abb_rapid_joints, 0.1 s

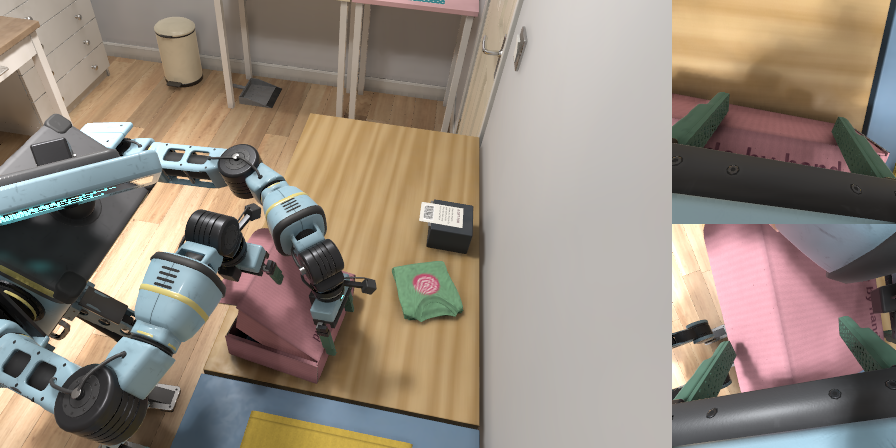R joints 139 22 -77 100 -79 82 -2, 497 13 980, 14 37 -92, 99 -13 10, 110. L joints 136 1 -104 51 -81 75 41, 689 7 847, 23 -5 -97, -15 -99 1, 110. Torso joints 268. Base. Camera 769 -618 1813, -11 69 -71, 98 20 4
T_ROB_R: MoveAbsJ [138.9,22.3,-77.3,100.5,-79.1,82.2,-2.5], vmax, fine, tool0;
T_ROB_R: g_MoveTo 109.7;
T_ROB_L: MoveAbsJ [136.4,0.8,-103.9,51.1,-81.4,75.5,41.3], vmax, fine, tool0;
T_ROB_L: g_MoveTo 109.6;
Set_torso [267.8];
Set_base [0.0,0.0,0.0];

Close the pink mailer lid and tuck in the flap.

T_ROB_R: MoveAbsJ [138.6,22.2,-77.4,99.4,-79.4,82.2,-3.5], vmax, fine, tool0;
Set_base [0.1,0.0,0.0];
